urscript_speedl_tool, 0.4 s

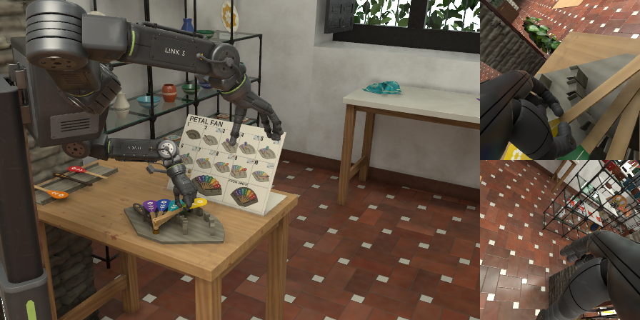R 33 340 1022, 0 100 0, 85 0 53, 81, tips 13 -10 103, 18 89 104, 3 90 105, -11 90 102, -24 88 86. L -172 742 1472, -1 100 -3, -68 2 74, 4, tips 15 -27 90, 16 -49 92, 5 -38 53, -8 -36 47, -18 -35 43. Base. Camera 1639, 1 36 93, 100 -2 0

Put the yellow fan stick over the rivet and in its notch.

speedl(in_tool([0.000, 0.000, 0.000, 0.00, 0.00, 0.00]), a=5) # right
rq_move(0) # right
set_thumb([0.000, 0.000, 0.000]) # right
set_index([0.000, 0.000, 0.000]) # right
set_middle([0.000, 0.000, 0.000]) # right
set_ring([0.000, 0.000, 0.000]) # right
set_little([0.000, 0.000, 0.000]) # right
speedl(in_tool([0.001, 0.000, 0.008, 0.00, 0.00, 0.00]), a=5) # left
rq_move(255) # left
set_thumb([0.000, 0.000, 0.000]) # left
set_index([0.000, 0.000, 0.000]) # left
set_middle([0.000, 0.000, 0.000]) # left
set_ring([0.000, 0.000, 0.000]) # left
set_little([0.000, 0.000, 0.000]) # left
set_base([0.000, 0.000, 0.000])
